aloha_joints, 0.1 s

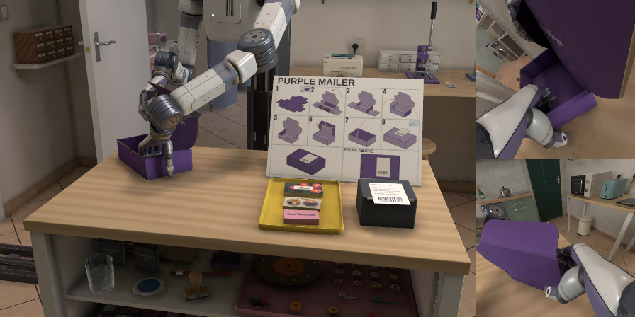R joints 5 10 -39 115 3 -59 68, 461 57 134, 10 67 -74, 99 -16 0, 45, tips 15 18 125, 21 81 126, 4 75 126, -12 76 122, -28 78 109. L joints 59 27 -82 42 114 -72 -98, 571 210 17, -7 3 -100, 19 98 2, 62, tips 15 -8 124, 21 -86 125, 4 -83 124, -12 -86 122, -27 -88 109. Torso joints 799. Base. Camera 1351 1331 541, -65 -68 -34, -72 70 -1
[1.038, 0.474, -1.425, 0.726, 1.996, -1.254, -1.709, 0.64, 0.015, -0.008, 0.124, 0.021, -0.086, 0.125, 0.004, -0.083, 0.124, -0.012, -0.086, 0.122, -0.027, -0.088, 0.109, 0.095, 0.176, -0.679, 1.999, 0.044, -1.035, 1.184, 0.47, 0.015, 0.018, 0.125, 0.021, 0.081, 0.126, 0.004, 0.075, 0.126, -0.012, 0.076, 0.122, -0.028, 0.078, 0.109, 0.799, 0.000, 0.000, 0.000]

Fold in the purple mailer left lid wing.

[1.029, 0.415, -1.449, 0.629, 1.969, -1.246, -1.721, 0.72, 0.015, -0.009, 0.124, 0.021, -0.083, 0.125, 0.000, -0.100, 0.127, -0.012, -0.086, 0.122, -0.027, -0.088, 0.109, 0.094, 0.176, -0.679, 1.999, 0.045, -1.035, 1.184, 0.41, 0.015, 0.022, 0.124, 0.021, 0.082, 0.126, 0.004, 0.069, 0.126, -0.012, 0.071, 0.122, -0.028, 0.074, 0.109, 0.797, 0.000, 0.000, 0.000]
